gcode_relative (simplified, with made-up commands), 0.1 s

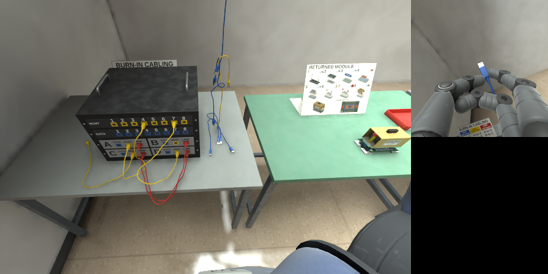R 950 -285 1771, 98 -15 -14, -20 -83 -52, 0, tips 0 0 169, 15 26 178, -15 -24 120. Base. Head -14 46. Camera 134 -26 1571, 67 -16 -73, -24 -97 0

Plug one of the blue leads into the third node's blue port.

G4 P0
